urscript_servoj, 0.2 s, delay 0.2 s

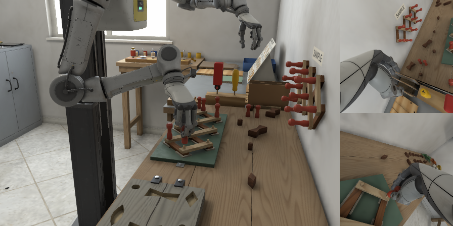R joints -21 15 -21 129 -32 -97 71, 334 -361 919, -2 -7 -100, 51 -86 5, 4, tips 17 40 134, 25 60 134, 7 61 135, -12 47 60. L joints 39 72 -47 128 64 -54 19, 562 249 1108, 0 0 -100, -71 71 0, 46, tips 13 -20 134, 26 -82 135, 6 -81 135, -11 -43 71. Torso joints 894. Camera 413 -1218 1275, -14 94 -33, 99 14 0
servoj([-0.3677, 0.2645, -0.3608, 2.2575, -0.5660, -1.6980, 1.2445]) # right
rq_move(245) # right
set_thumb([0.017, 0.040, 0.134]) # right
set_index([0.025, 0.060, 0.134]) # right
set_middle([0.007, 0.061, 0.135]) # right
set_ring([-0.012, 0.047, 0.060]) # right
servoj([0.6783, 1.2646, -0.8204, 2.2364, 1.1256, -0.9357, 0.3332]) # left
rq_move(143) # left
set_thumb([0.013, -0.020, 0.134]) # left
set_index([0.026, -0.082, 0.135]) # left
set_middle([0.006, -0.081, 0.135]) # left
set_ring([-0.011, -0.043, 0.071]) # left
set_torso([0.894])

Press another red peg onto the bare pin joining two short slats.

servoj([-0.3742, 0.2606, -0.3713, 2.2413, -0.5950, -1.6861, 1.2626]) # right
rq_move(255) # right
set_thumb([0.016, 0.049, 0.131]) # right
set_index([0.024, 0.056, 0.133]) # right
set_middle([0.006, 0.057, 0.133]) # right
set_ring([-0.011, 0.046, 0.061]) # right
servoj([0.6778, 1.2651, -0.8201, 2.2373, 1.1251, -0.9355, 0.3336]) # left
set_ring([-0.011, -0.044, 0.071]) # left
